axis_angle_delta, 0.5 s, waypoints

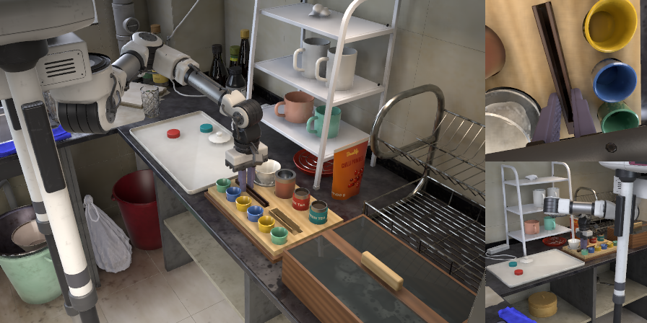R 623 -55 43, 0 1 -100, -100 0 0, 15. Base. Camera 14 -985 784, 46 72 -51, 84 -54 -1

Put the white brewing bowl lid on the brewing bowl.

position: 0.0 0.0 0.0; rotation: 0.93 -0.16 0.34 0.2; gripper: 3.3
base: 0.0 0.0 0.0
